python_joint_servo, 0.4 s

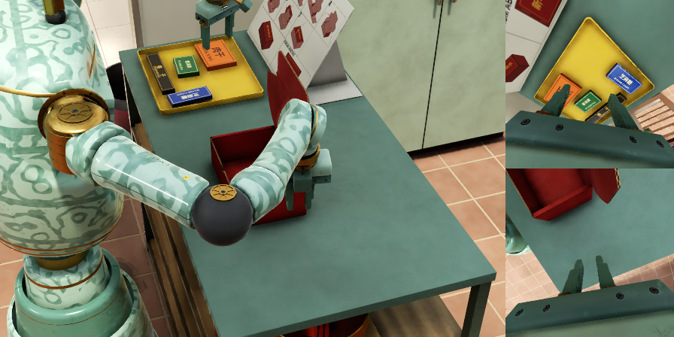R joints 97 60 -92 112 119 -96 3, 465 -264 166, 4 12 -99, 98 -21 1, 24. L joints 85 67 -80 94 115 -111 1, 489 436 145, -2 11 -99, -88 -47 -4, 70. Torso joints 299. Base. Camera 41 -1409 1228, 22 75 -63, 96 -29 -2
right.servo_j([1.686, 1.046, -1.604, 1.948, 2.082, -1.675, 0.045])
right.gripper.move(0.024)
left.servo_j([1.486, 1.161, -1.400, 1.635, 2.013, -1.944, 0.018])
left.gripper.move(0.070)
torso.move(0.299)
base.move(0.000, 0.000, 0.000)

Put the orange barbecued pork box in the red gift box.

right.servo_j([1.686, 1.045, -1.605, 1.950, 2.077, -1.673, 0.049])
left.servo_j([1.426, 1.162, -1.292, 1.285, 1.873, -1.910, -0.790])
left.gripper.move(0.095)
